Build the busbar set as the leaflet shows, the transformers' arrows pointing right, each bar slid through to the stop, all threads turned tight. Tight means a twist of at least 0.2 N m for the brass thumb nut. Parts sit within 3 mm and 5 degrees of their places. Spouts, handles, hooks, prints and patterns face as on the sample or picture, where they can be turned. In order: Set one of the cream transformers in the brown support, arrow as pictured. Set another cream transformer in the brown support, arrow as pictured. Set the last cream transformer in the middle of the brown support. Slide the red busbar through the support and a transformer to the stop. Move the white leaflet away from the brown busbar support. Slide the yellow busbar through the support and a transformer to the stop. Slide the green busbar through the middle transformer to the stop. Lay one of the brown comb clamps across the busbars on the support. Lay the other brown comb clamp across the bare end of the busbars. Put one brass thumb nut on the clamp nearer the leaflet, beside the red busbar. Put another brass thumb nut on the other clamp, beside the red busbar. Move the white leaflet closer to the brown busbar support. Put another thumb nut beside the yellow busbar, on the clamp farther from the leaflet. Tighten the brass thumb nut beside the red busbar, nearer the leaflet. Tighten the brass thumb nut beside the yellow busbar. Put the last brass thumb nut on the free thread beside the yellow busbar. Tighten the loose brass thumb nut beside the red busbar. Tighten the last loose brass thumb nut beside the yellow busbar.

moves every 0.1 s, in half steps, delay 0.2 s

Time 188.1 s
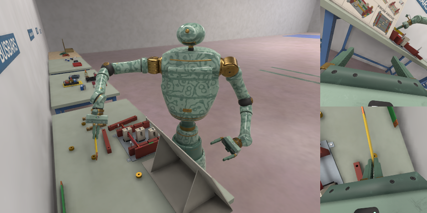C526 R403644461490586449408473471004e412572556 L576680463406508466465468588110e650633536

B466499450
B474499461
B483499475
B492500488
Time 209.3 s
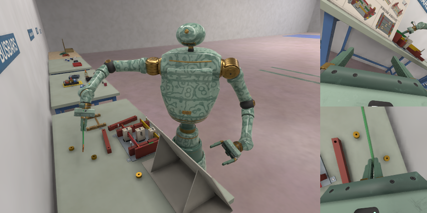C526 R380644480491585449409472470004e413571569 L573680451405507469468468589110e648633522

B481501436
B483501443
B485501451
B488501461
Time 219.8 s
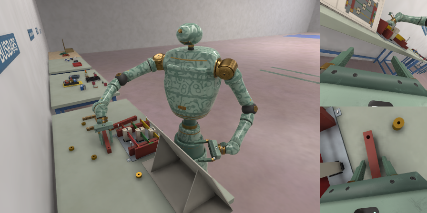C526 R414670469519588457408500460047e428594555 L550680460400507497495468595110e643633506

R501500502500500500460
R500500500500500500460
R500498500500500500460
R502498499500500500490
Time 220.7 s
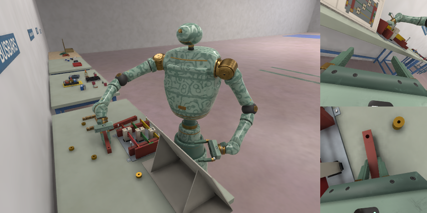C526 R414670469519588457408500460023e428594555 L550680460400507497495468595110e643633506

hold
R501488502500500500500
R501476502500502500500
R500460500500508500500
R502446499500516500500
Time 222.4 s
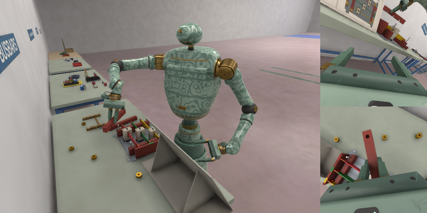C526 R432629464484588456406500534023e423570557 L550680460400507497495468595110e643634506

R574510482500534500500
R573514485501534498500
R573518485501536498500
R573518485500536500500
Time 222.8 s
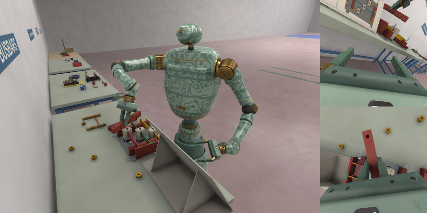C526 R449632459472588462419500559023e429571543 L550680460400507497495468595110e643634506

R573522485500536500500e555500425
R567528486500534500500e560492428
R553530490500528500500e553492442
R538528494499522498500e543498458
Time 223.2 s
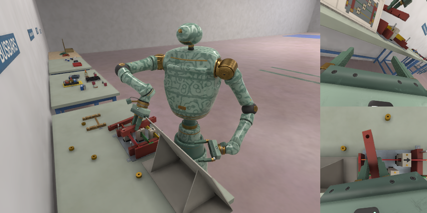C526 R464637456462588471439500579023e441571526 L550680460400507497495468595110e643633506

R522522498501516498500e528504474
R510514499502510499500
R502506501500504500500
hold
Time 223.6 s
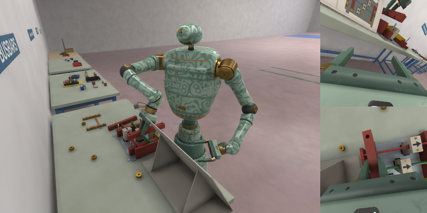C526 R469643454459588477450499586023e448571519 L550680460400507497495468595110e643634506

hold
hold
R501504502499502498500
R501510502e503498497
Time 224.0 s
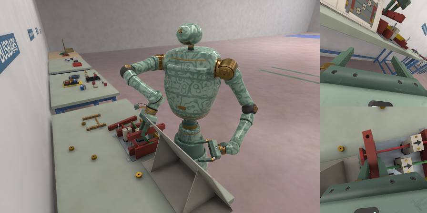C526 R469643454459588476450500586023e448572520 L550680460400507497495468595110e643634506

R501512502e507494494
R502510501e507496494
R501510502
R501508502
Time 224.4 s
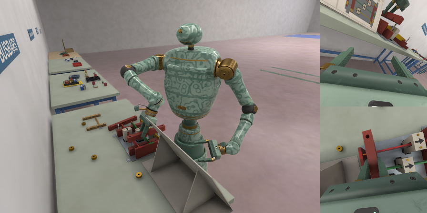C526 R469646455459588477451500587023e449571519 L550680460400507497495468595110e643633506

hold
hold
hold
R501504502
R501512502
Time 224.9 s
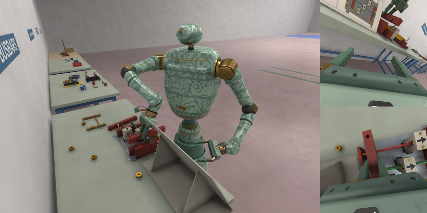C526 R469648455459588476450500587023e449572519 L550680460400507497495468595110e643633506

R500518500
R502520499
R502518501
R501516502
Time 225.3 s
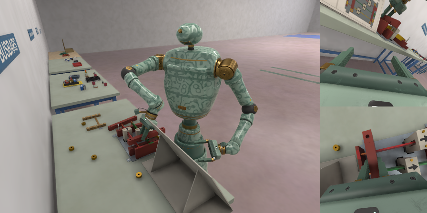C526 R469652454459588476450500587023e449575519 L550680460400507497495468595110e643633506

R501514502
R501512502
R500510500
R502508499
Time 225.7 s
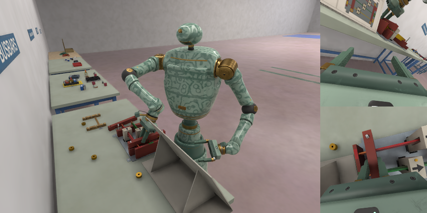C526 R469656455459588476451500587023e450578518 L550680460400507497495468595110e643633506

hold
R501502502
hold
hold
R501504502500500500514
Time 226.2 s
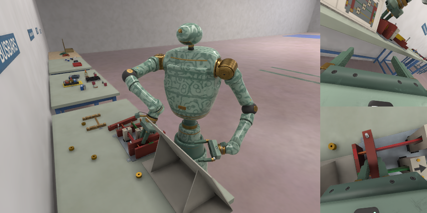C526 R469657454459588476450500587023e450578518 L550680460400507497495468595110e643633506

hold
R500502500
hold
R501492502
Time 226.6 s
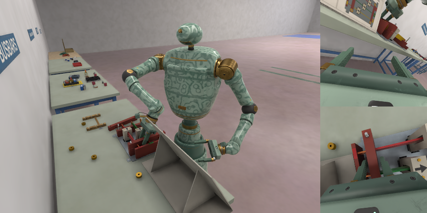C526 R469657454459588476450500587037e450579518 L550680460400507497495468595110e643633506

R501480502
R498464501
R499446502
R490436517501498498500
R472438543503496497500
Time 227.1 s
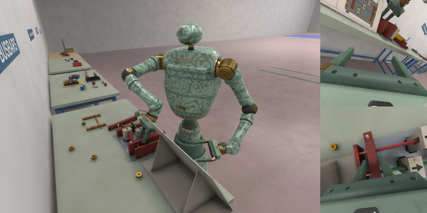C526 R469652455459588476450501587037e449574519 L550680460400507497495468595110e643633506

R453452564503494497510
R443476580503494495500
R440496584503494497500
R438508587503494497500
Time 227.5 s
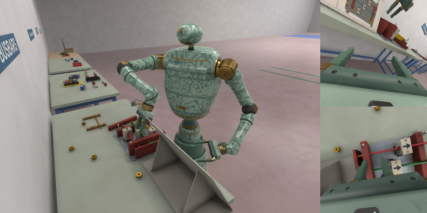C526 R462640465462589476447501585047e436565532 L550680460400507497495468595110e643633506

R438514587503494497500
R438518587503494497500
R440520586503494497500e465502600
R440522584503494497500e473504602
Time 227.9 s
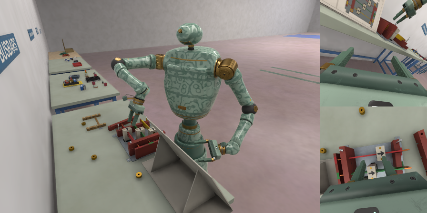C526 R449642484466591476443501582047e425566553 L550680460400507497495468595110e643633506

R442522584503494497500e480504605
R442524586505494497500
R441526582503494497500
R443530580503494497500
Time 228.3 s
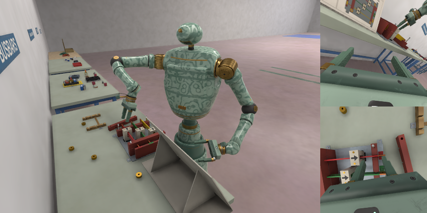C526 R436647503470592476439500579047e420567577 L550680460400507497495468595110e643633506

R447532574503496497500
R458532559503496497500
R472528541
R485524523502498499500
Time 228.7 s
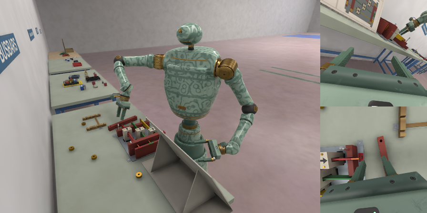C526 R424653520473594477436500577047e422570597 L550680460400507497495468595110e643633506

R494516510
hold
hold
hold
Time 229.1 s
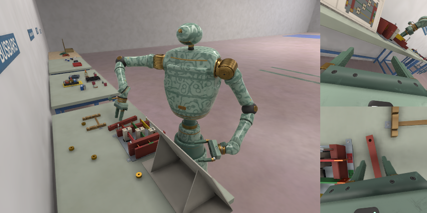C526 R421658525474594478435500576047e423571599 L550680460400507497495468595110e643633506

R500506500
R500514500
R500528500
R500538500
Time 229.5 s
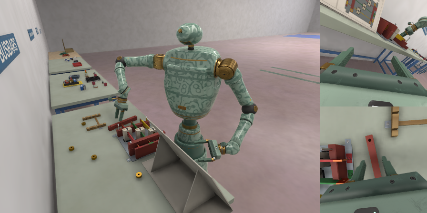C526 R421660525474594478435500576047e423572598 L550680460400507497495468595110e643633506

R500540500
R500534500
R500526500
R500516500
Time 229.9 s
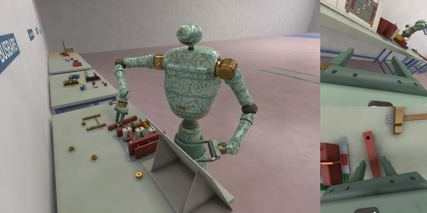C526 R421668525474594478435500576047e422575594 L550680460400507497495468595110e643633506

R502508501
hold
hold
R500498500500500500460
